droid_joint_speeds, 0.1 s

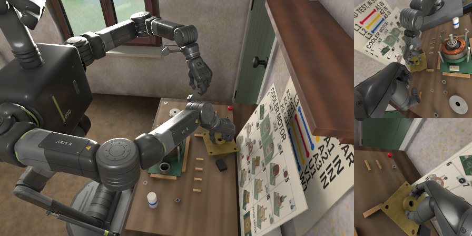R joints 90 9 -98 68 69 -51 38, 605 61 55, 0 -1 -100, 86 51 0, 35, tips 15 21 124, 24 71 125, 5 71 125, -10 40 60, -21 40 54. L joints 94 58 -83 102 96 -61 -5, 498 206 165, 0 0 -100, -65 76 0, 11, tips 17 -28 106, 17 -65 108, 6 -43 74, -10 -40 66, -21 -39 59. Torso joints 290. Base. Camera 546 -530 744, -13 70 -70, 99 15 -3

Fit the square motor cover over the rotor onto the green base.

[0.05, 0.02, 0.03, 0.04, 0.03, -0.05, 0.00, 0.79, 0.000, 0.000, 0.000, 0.000, 0.000, 0.000, 0.000, 0.000, 0.000, 0.000, 0.000, 0.000, 0.000, 0.000, 0.000, 0.00, 0.00, 0.00, 0.01, 0.00, 0.00, 0.01, 0.88, 0.000, 0.000, 0.000, 0.000, 0.000, 0.000, 0.000, 0.000, 0.000, 0.000, 0.000, 0.000, 0.000, 0.000, 0.000, 0.000, 0.000, 0.000, 0.00]
